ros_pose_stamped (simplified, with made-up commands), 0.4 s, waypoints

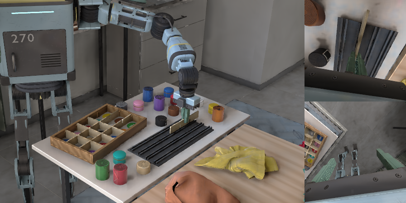R 385 -197 371, 0 0 -100, 0 -100 0, 110. L 409 603 47, 1 0 -100, 83 56 0, 4. Base. Camera 2035 0 1025, -86 24 -46, 25 97 3
right_pose: {position: {x: 0.3853, y: -0.1968, z: 0.3706}, orientation: {x: 1.000, y: 0.000, z: 0.000, w: 0.001}}
right_gripper: {position: 0.1100}
left_pose: {position: {x: 0.4092, y: 0.6025, z: 0.0472}, orientation: {x: 0.469, y: 0.883, z: 0.001, w: 0.002}}
left_gripper: {position: 0.0035}
base: {forward: 0.0000, left: 0.0000, turn_left: 0.000}

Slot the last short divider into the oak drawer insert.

right_pose: {position: {x: 0.3853, y: -0.1971, z: 0.3710}, orientation: {x: 1.000, y: 0.000, z: 0.001, w: 0.001}}
left_pose: {position: {x: 0.3980, y: 0.5607, z: 0.0831}, orientation: {x: 0.571, y: 0.821, z: -0.001, w: 0.001}}
left_gripper: {position: 0.0000}
base: {forward: -0.0001, left: -0.0001, turn_left: 0.000}
